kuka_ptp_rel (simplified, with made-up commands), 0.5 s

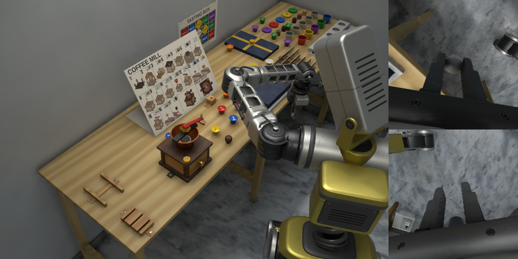R joints 134 42 -119 132 -64 72 -26, 300 -140 183, 0 0 -100, 97 24 0, 24. L joints 92 36 -98 97 -89 84 -15, 460 140 84, 0 0 -100, -97 -25 0, 24. Torso joints 322. Base. Camera -777 261 1140, 69 17 -70, 24 -97 0

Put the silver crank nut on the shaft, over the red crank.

R: PTP_REL {A1 -0.09, A2 -0.22, A3 0.07, A4 -0.17, A5 0.03, A6 -0.04, A7 0.05}
L: PTP_REL {A1 0.00, A2 0.08, A3 0.02, A4 -0.10, A5 0.02, A6 0.02, A7 -0.18}
L: GRIP(0.0)
SET_base({forward 45.4, left 4.5, turn_left 11.59})
